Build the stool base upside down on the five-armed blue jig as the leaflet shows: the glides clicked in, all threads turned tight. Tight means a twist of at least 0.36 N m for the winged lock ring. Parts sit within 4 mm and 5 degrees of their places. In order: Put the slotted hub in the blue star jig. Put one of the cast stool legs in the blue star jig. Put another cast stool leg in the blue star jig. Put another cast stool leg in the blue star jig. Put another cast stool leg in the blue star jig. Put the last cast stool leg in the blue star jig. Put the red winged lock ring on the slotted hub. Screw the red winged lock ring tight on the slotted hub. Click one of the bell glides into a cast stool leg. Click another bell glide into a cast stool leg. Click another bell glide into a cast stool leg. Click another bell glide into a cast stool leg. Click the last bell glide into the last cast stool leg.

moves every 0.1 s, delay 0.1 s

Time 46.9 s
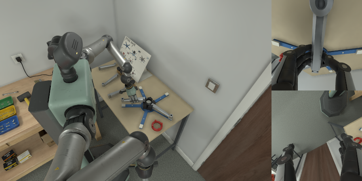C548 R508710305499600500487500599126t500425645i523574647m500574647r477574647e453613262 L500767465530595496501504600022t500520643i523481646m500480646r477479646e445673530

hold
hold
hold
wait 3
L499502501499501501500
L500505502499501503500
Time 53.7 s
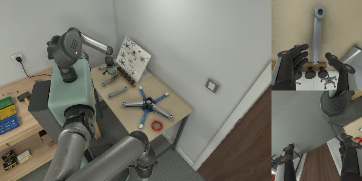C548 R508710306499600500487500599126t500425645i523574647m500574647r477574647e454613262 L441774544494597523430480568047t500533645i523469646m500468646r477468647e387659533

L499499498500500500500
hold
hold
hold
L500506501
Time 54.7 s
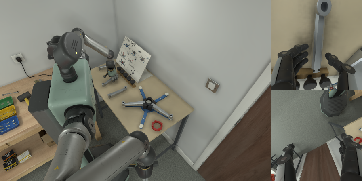C548 R508710306499600500487500599126t500425645i523574647m500574647r477574647e454613262 L441783545493597524430478568045t500532645i523470646m500469646r477470647e394661534

Lt500489500i500510500m500510500r500511500
L499501499t500488500i500511500m500511500r500511500
Lt500489500i500510500m500511500r500506500
Lt500502500i500504501m500504501r500501500
L499498499t500492497i500502499m500502499r500505498
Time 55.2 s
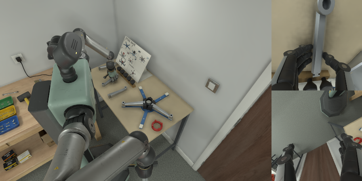C548 R508710306499600500487500599126t500425645i523574647m500574647r477574647e454613262 L441785546493597524430478568026t500524646i523481647m500480647r477479647e395661535

L499492500t500479491i500508496m500508496r500512496
L499482500t500468485i500514494m500514494r500517494
L499468500t500468484i500516494m500516494r500518493
L501457498501501500500i500517494m500517494r500519493
L509454492500508501500i500517493e485497495
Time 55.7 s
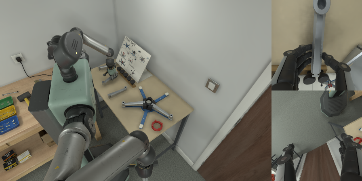C548 R508710306499600500487500599126t500425645i523574647m500574647r477574647e454613262 L442772545493597524431478569022t500521644i523481646m500480646r477480647e388658533

L520459485498516501500e495501499
L531474478498524501500
L538488472498529501500
L541495470498531501500
L541496471498532501500
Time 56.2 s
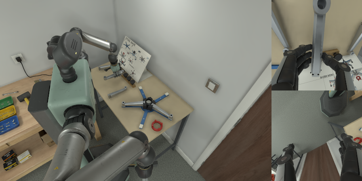C548 R508710306499600500487500599126t500425645i523574647m500574647r477574647e454613262 L459761533502598521468480593022t500521644i523481646m500480646r477480647e394660534

L540497470499532501500
L539497470499531501500
L540497470499531501500
L541498471498532502500
L540499471498532503500e544502500
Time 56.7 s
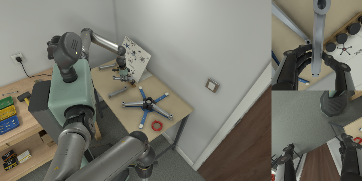C548 R508710306499600500487500599126t500425645i523574647m500574647r477574647e454613262 L482760517510598514528483595022t500521644i523481646m500480646r477480647e414663537

L540499471498531503500
L540499471497531502500t500471486m500517493
L540501471496531502500
L540501472496531502500
L539502472496531502500
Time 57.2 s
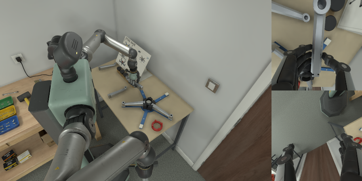C548 R508710306499600500487500599126t500425645i523574647m500574647r477574647e453613262 L505761501510599502577491563022t500521644i523481646m500481646r477480647e438665533

L536505474497528501500
L530508478497523500500e534503486
L519511486498515500500e522503490
L508511493499508499500e512504494
L501507497
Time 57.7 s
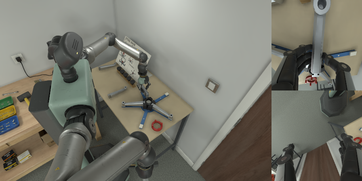C548 R508710305499600500487500599126t500425645i523574647m500574647r477574647e453613262 L519767491508600494595495532022t500521644i523481646m500481646r477480647e453667527

hold
L499499501
hold
hold
hold
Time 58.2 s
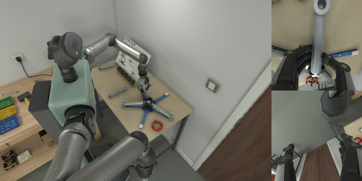C548 R508710305499600500487500599126t500425645i523574647m500574647r477574647e453613262 L519768491508599494595494531022t500521644i523481646m500481646r477480647e453667527

hold
hold
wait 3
L500500501500502501500
L500502501500503502500
L500503501
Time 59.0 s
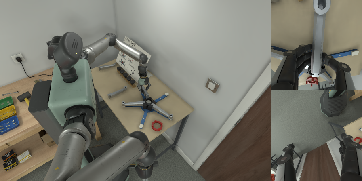C548 R508710305499600500487500599126t500425645i523574647m500574647r477574647e453613262 L519768492507600493595495530022t500521644i523481646m500481646r477480647e455667527

L499504500501501501500
L499503499
L499503498
L499503498
L499504499
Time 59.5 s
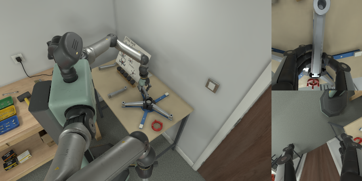C548 R508710305499600500487500599126t500425645i523574647m500574647r477574647e453613262 L520770491506600494596496528022t500521644i523481646m500481646r477480647e456668526

L499505500499500499500
L499505500
L499502500
L499500500500500500500
Lt500472487i500518493m500518493
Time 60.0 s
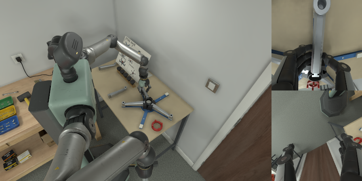C548 R508710306499600500487500599126t500425645i523574647m500574647r477574647e453613262 L520773491506600493596496528022t500521644i523481646m500481646r477480647e456670526

hold
hold
L499502500
L499506500
L498510500
L499511500
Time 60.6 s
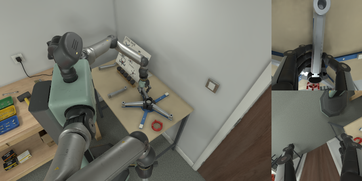C548 R508710305499600500487500599126t500425645i523574647m500574647r477574647e453613262 L519776491506600493596496528022t500521644i523481646m500481646r477480647e456671525

L499510500
L499508500
L498506500499500499500
L499504500t500478491i500514495m500514495r500514495
L499502500t500492498i500505499m500505499r500505499
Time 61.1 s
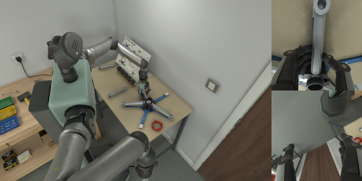C548 R508710305499600500487500599126t500425645i523574647m500574647r477574647e453613262 L519781491507599492596496528022t500521644i523481646m500481646r477480647e456673525

Lt500501500i500499500m500499500r500499500
hold
Li500499500m500499500r500499500
Lt500500499i500499500m500499500
Lt500503500i500497500m500497500r500497500
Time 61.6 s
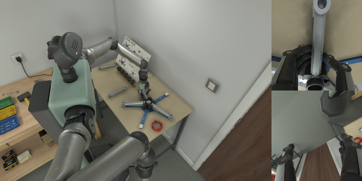C548 R508710305499600500487500599126t500425645i523574647m500574647r477574647e453613262 L520781491507599492596496528027t500523644i523479647m500478647r477478647e456674525

Lt500508500i500492500m500493500r500492500
Lt500511501i500491500m500491500r500490500
Lt500507501m500493500r500493500
L499499500
Lt500501500r500500499
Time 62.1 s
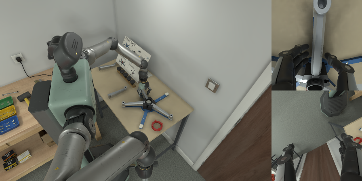C548 R508710305499600500487500599126t500425645i523574647m500574647r477574647e453613262 L519781491507599492596496528045t500532645i523469647m500469647r477469647e456674525

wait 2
L499488500t500501500i500499500m500499500r500499500
L498476501
L495463504500498500500t500501500
L489458509501495501500t500501500
L479465519503490501500r500499500
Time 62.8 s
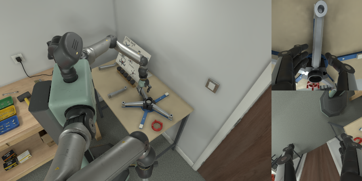C548 R508710305499600500487500599126t500425645i523574647m500574647r477574647e453613262 L518769492507599492595496531046t500533645i523468647m500468647r477469646e452667528

L468479529504485500500e466487515
L461489536504483500500e460489515
L460496537504482500500
L460498537505481500500
L460498536505481499500
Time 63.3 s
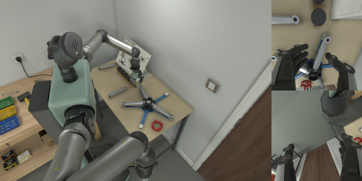C548 R508710306499600500487500599126t500425645i523574647m500574647r477574647e453613262 L500761510508600502582492557047t500533645i523468647m500468647r477468646e430663535

L461498535504482499500
L461499536504482499500
L460499537504481498500
L459499537503481498500
L459499537503481499500
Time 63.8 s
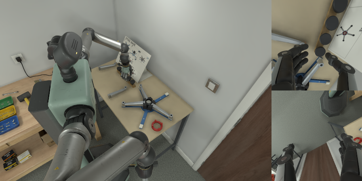C548 R508710306499600500487500599126t500425645i523574647m500574647r477574647e454613262 L479760530508599513557485581047t500533645i523468647m500468647r477468646e405661536

L460499537502481499500
L461500537502481499500
L460500538502482499500
Re501501500 L460500537502482499500e470499491
L460500537501481500500e474502491
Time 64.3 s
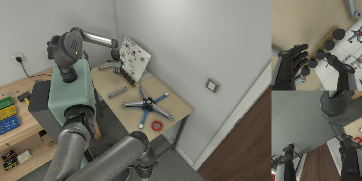C548 R508710306499600500487500599126t500425645i523574647m500574647r477574647e454613262 L457760551504598519525481595047t500533645i523468647m500468647r477468646e386659532

L460501537501481500500e480499493
L460502537501481500500e484497493
L460502538502481500500e486498494
L461501537501481500500e491499496
L460502537501481501500e495499497
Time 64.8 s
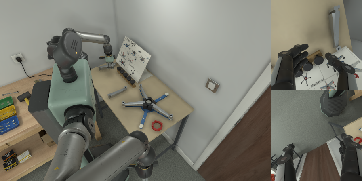C548 R508710306499600500487500599126t500425645i523574647m500574647r477574647e454613262 L435761572497598521490479597047t500533645i523468647m500468647r477468646e377658529

L462505536502482501500e498500499
L467516531502484500500e504501503
L474526524502488500500e511503505
L485525513502493500500e512504504
L495519504e509504503
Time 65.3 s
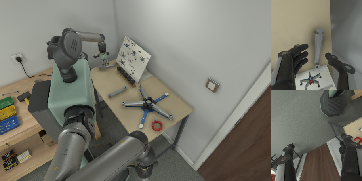C548 R508710306499600500487500599126t500425645i523574647m500574647r477574647e453613262 L417770589490597522463476590047t500533645i523468647m500468647r477468646e381659530

L499510499
L499503498
hold
hold
hold
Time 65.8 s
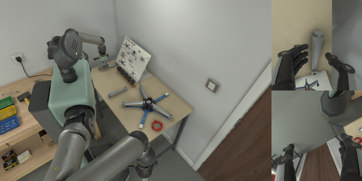C548 R508710306499600500487500599126t500425645i523574647m500574647r477574647e453613262 L417774589490597522462476589047t500533645i523468647m500468647r477468646e382660531

hold
L499505500
L499512500501500501500
L498518501
L498519502t500498500i500502500m500502500r500501500
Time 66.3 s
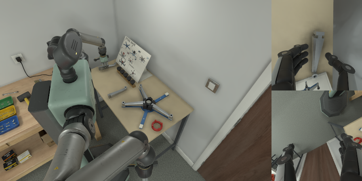C548 R508710306499600500487500599126t500425645i523574647m500574647r477574647e454613262 L416779590489597523462474589047t500533645i523468647m500468647r477468646e386661532

L498516501t500495500i500505500m500505500r500505500
L498512500t500491500i500509500m500509500r500508500
L498505499t500489500i500511500m500511500r500511500
L499500499t500488500i500512500m500512500r500512500
Lt500499500i500503500m500504500r500504500
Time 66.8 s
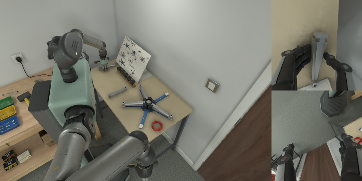C548 R508710306499600500487500599126t500425645i523574647m500574647r477574647e453613262 L416784591490597523462474589028t500525645i523478647m500479647r477479647e390662533

Lt500492497i500503498m500502498r500501499
L499498499t500480491i500509496m500507496r500505497
L499492500t500469484i500515494m500514494r500512495
L500482500t500472486i500516494r500513495
L500469499t500472487i500519493m500518494r500517494
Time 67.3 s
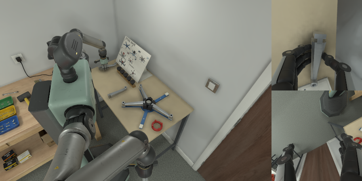C548 R508710306499600500487500599126t500425645i523574647m500574647r477574647e453613262 L416781591489597523462475589024t500520643i523478646m500478646r477479646e387661533

L501459497500501500500t500473488
L506456490500505500500e475495490
L514459480499509500500e477496490
L522473471499513501500e487498494
L528487464498517501500
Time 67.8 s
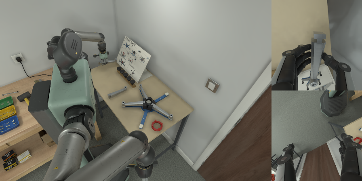C548 R507710306499600500487500599126t500425645i523574647m500574647r477574647e454613262 L422762583492597523474476593023t500520643i523478646m500479646r477479646e376658528

L530496461498518501500
L531497460498519500500
L531497460498519500500
L529497460498518500500
L528497460499518500500e508503504
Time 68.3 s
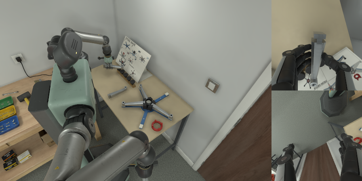C548 R508710306499600500487500599126t500425645i523574647m500574647r477574647e454613262 L439761562498598521508479597023t500520643i523478646m500479646r477479646e378657529

L530497460499518500500e511505505
L530497461499518500500
L530497460499518501500
L528498460499518501500
L529497459499518500500
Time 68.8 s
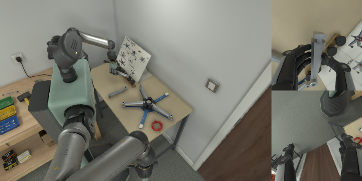C548 R508710306499600500487500599126t500425645i523574647m500574647r477574647e454613262 L456760540504598519541481589023t500520643i523478646m500479646r477479646e388659533

L527497459499518501500
L527498459499518501500
L528498459499518501500
L527498459499518501500
L527499457499519501500
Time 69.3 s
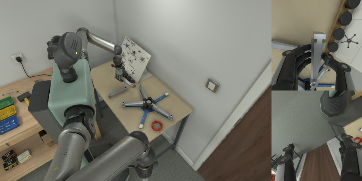C548 R508710306499600500487500599126t500425645i523574647m500574647r477574647e454613262 L472760518508598516570483570023t500520643i523478646m500479646r477479646e407662537

L526499458499518502500e547505501
L527499457498518502500e549502499
L527498458498518501500
L525499458498518501500
L524500456498518502500e551501488
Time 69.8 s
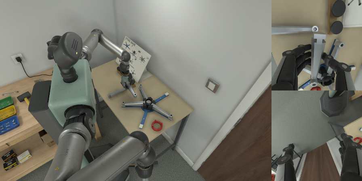C548 R508710306499600500487500599126t500425645i523574647m500574647r477574647e454613261 L488760494509599510590488542023t500520643i523478646m500479646r477479646e433664535

L524500456498518502500t500474488i500520492e553496484
L525499456498518501500e552491480
L525499456497518501500e548491478
L524499457497518501500e544495475
L524500457497518501500
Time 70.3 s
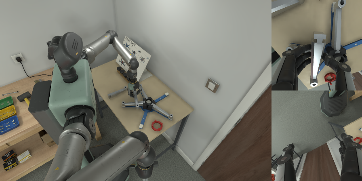C548 R508710305499600500487500599126t500425645i523574647m500574647r477574647e453613262 L502761470508600503599492509023t500520643i523478646m500479646r477479646e460661524

L524500457497518501500
L524501456497518501500
L523501458497517500500
L520504462498516500500
L517507469498513499500
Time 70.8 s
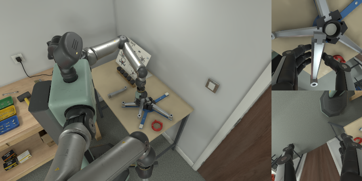C548 R508710305499600500487500599126t500425645i523574647m500574647r477574647e453613261 L515763447506600497597494477023t500520643i523478646m500479646r477479646e479664508

L511510480498508499500e514506483
L504511491499504500500e508504490
L500507498
hold
L499499501499500499500
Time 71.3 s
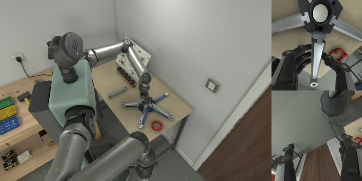C548 R508710305499600500487500599126t500425645i523574647m500574647r477574647e453613261 L519768441506600495595493469023t500520643i523478646m500479646r477479646e483666503

L499498501
hold
L499498501500500500500
hold
Lt500475489m500519493
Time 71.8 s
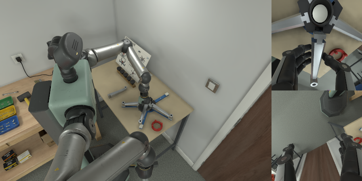C548 R508710305499600500487500599126t500425645i523574647m500574647r477574647e453613261 L519768441506600495595493469023t500520643i523478646m500479646r477479646e483666503

hold
hold
hold
hold
L501499503497500499500
L503500506495500498500
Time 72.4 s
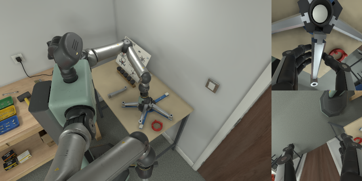C548 R508710305499600500487500599126t500425645i523574647m500574647r477574647e453613261 L519768441506600494595492469023t500521644i523479646m500479646r477480646e482666504

L502501505496500498500
L500503503
L499504501
L499504500
L499503500
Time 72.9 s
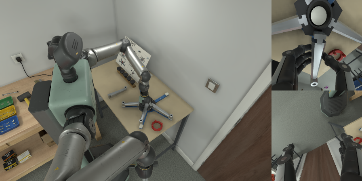C548 R508710305499600500487500599126t500425645i523574647m500574647r477574647e453613261 L520770443508599490595489469023t500521644i523479646m500479646r477480646e480668507

L499503502
L499503502
L499503502
L499504501500499499500
L499505500
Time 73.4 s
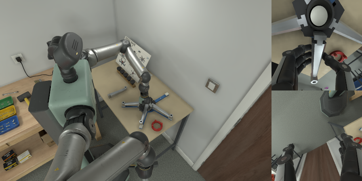C548 R508710305499600500487500599126t500425645i523574647m500574647r477574647e453613261 L520772443508599490595489470023t500521644i523479646m500480646r477480646e480669507

L499503500500500500500
hold
L498499500
hold
hold
hold
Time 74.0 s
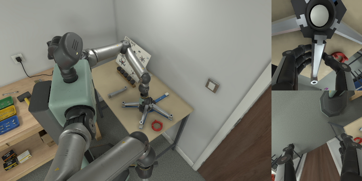C548 R508710305499600500487500599126t500425645i523574647m500574647r477574647e453613261 L520774443509599491595489470023t500521644i523479646m500480646r477480646e480670506

L499502500497500501500
L499506501495501502500
L498509501
L498511500
L499510499
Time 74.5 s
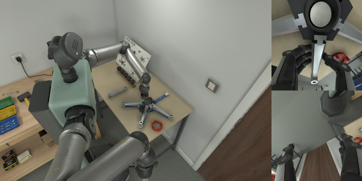C548 R508710305499600500487500599126t500425645i523574647m500574647r477574647e453613261 L520778443507599487595489469023t500521644i523479646m500480646r477480646e479672507

L499508499500500500500
L498506499501500500500
L498505499t500480493i500514495m500514495r500512496
Lt500493498i500505499m500505499r500504499
Lt500501500i500499500m500499500r500499500
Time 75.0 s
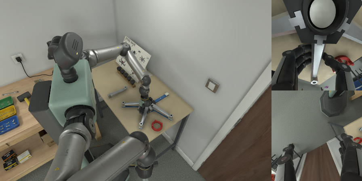C548 R508710305499600500487500599126t500425645i523574647m500574647r477574647e453613261 L520781443507599488595490469024t500522644i523479646m500479646r477480646e479674506

L499501499500500500500
Li500499500m500499500r500499500
Lt500501500m500499500r500499500
L499499501t500503500i500498500m500497500r500497500
Lt500508500i500493500m500492500r500492500
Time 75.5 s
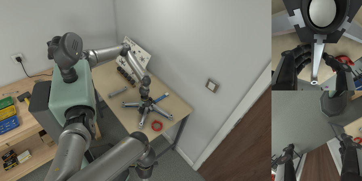C548 R508710305499600500487500599126t500425645i523574647m500574647r477574647e453613261 L520781443507599488595490469029t500524644i523476646m500477646r477477646e479675505

Lt500508500i500491500m500492500r500492500
Li500494500
Lm500498500
Lt500502501
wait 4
L498499502
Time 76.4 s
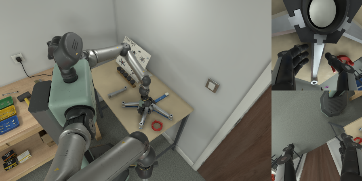C548 R508710305499600500487500599126t500425645i523574647m500574647r477574647e453613261 L520781443507599488595490469045t500533645i523469646m500469647r477469646e479674506

hold
hold
hold
L499490500t500501500i500499500m500499500r500499500
L498479501
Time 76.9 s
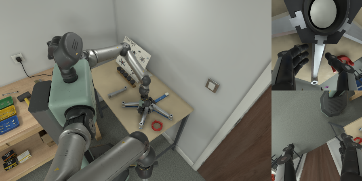C548 R508710305499600500487500599126t500425645i523574647m500574647r477574647e453613261 L520780443507599488595490469045t500533645i523469646m500469647r477469646e479674506

L497466504501501499500
L493459509501502499500
L484464520503505497500e485473519
L474475532505509496500e476479524
L468486539506511495500e467488528
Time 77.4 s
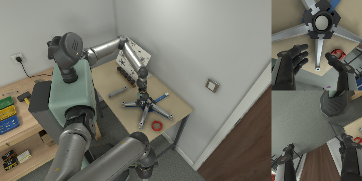C548 R508710305499600500487500599126t500425645i523574647m500574647r477574647e453613261 L514762451511599492591487462047t500533645i523468646m500468647r477469646e472662515

L466494542507511495500e463493529
L465497541507511497500e462495527
L464498539506512498500e457497525
L462499536505512500500e455498524
L460500534504511501500e452498521
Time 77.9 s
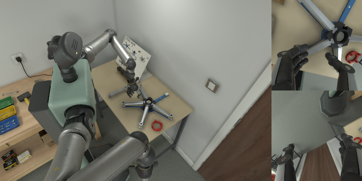C548 R508710305499600500487500599126t500425645i523574647m500574647r477574647e453613261 L497760471516599500581487443047t500533645i523468646m500468647r477469646e454660528

L458501533503511502500
L458501531502510504500
L457502530501510505500
L457503529501510506500
L456504528500510506500
